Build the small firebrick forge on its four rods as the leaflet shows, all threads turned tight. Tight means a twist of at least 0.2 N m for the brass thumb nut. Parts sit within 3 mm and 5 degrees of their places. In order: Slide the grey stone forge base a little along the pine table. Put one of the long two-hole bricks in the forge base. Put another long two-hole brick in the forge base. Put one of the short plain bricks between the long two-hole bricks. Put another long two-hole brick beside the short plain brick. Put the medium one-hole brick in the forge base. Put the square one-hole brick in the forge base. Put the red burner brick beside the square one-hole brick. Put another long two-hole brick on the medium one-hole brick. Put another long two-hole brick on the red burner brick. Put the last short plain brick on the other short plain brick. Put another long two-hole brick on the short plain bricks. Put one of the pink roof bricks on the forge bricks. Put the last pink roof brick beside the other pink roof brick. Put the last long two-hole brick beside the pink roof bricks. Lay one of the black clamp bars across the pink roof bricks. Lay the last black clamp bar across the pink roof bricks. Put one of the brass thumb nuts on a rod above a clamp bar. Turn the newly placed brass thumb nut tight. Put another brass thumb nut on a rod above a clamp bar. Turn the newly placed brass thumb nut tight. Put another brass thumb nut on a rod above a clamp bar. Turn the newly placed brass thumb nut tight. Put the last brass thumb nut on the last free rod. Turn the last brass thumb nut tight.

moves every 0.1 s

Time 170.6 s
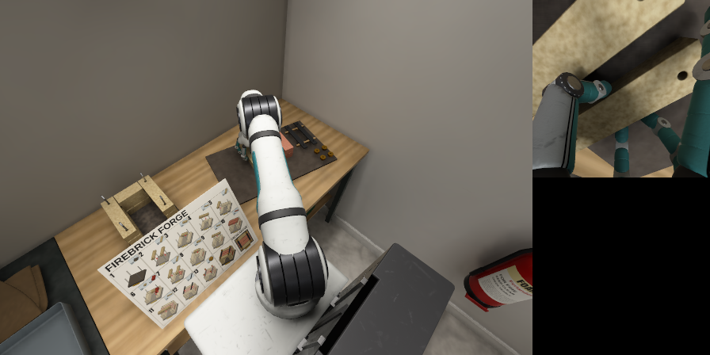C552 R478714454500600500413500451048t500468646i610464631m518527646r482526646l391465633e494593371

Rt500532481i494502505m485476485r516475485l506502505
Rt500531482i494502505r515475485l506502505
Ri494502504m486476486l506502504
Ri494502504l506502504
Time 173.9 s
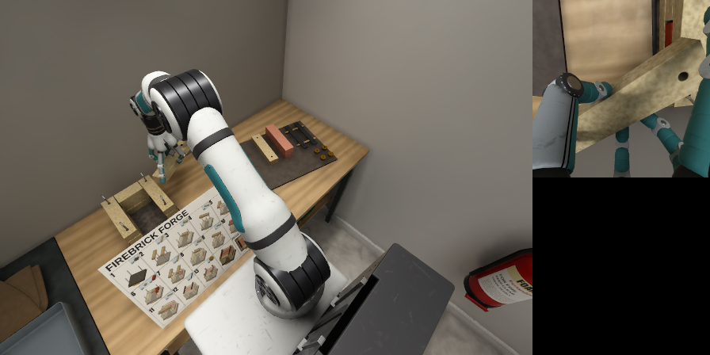C552 R403673408500600500406500534047t500469645i610464630m517526646r483526646l389464631e464562340

R456484472499515500500
R455484472500515501500
R456485471500515501500
R456484471500514500500
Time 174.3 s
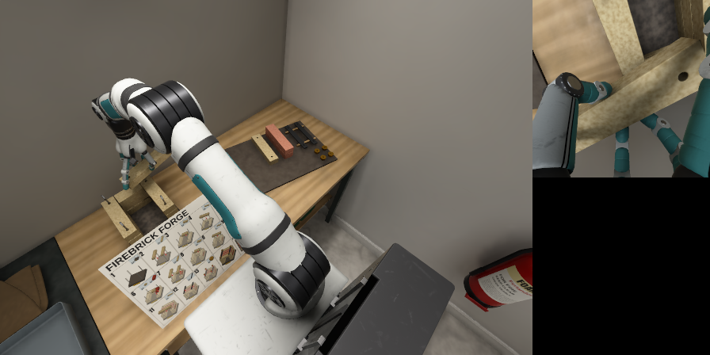C552 R384667396500600500416500554047t500469645i610464630m517526646r483526646l389464631e456564335

R456485472500514500500
R456489472500515501500
R460496474500514501500
R473509482500509500500
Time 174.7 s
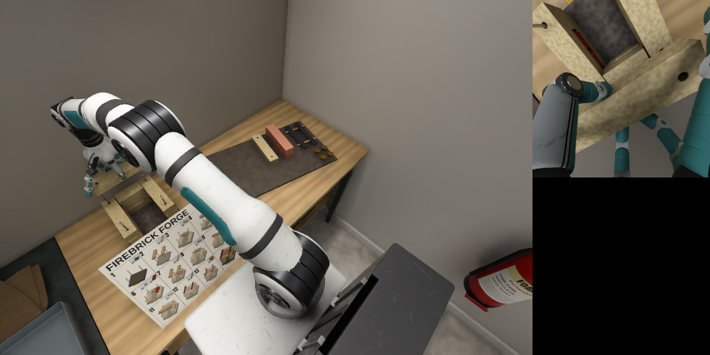C552 R367664385500600500427500568047t500469645i610464630m517526646r483526646l389464631e448571330

R487519491500504500500
R497515498
hold
R502498500500500501500
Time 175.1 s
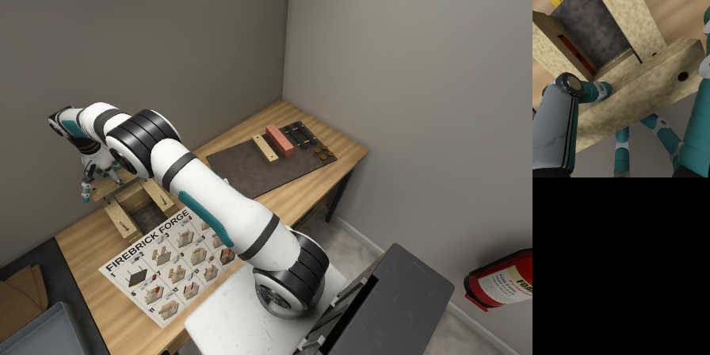C552 R363669383501600500430500571047t500469645i610464630m517526646r483526646l389464631e444575330

hold
R502499500
R502501500
R503505500
